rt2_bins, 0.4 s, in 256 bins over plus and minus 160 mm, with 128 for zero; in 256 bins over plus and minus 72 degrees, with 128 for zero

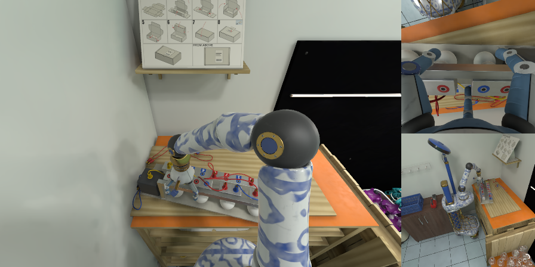R 394 221 995, 1 0 -100, 67 74 1, 111, tips 0 -64 147, 55 32 147, -55 32 146. Base. Head 0 40. Camera 25 151 1607, 76 0 -64, 0 -100 0

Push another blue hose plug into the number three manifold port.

0 126 123 128 128 128 128 55 128 128 128 128 128 128 128 128 128 128 128 128 128 128
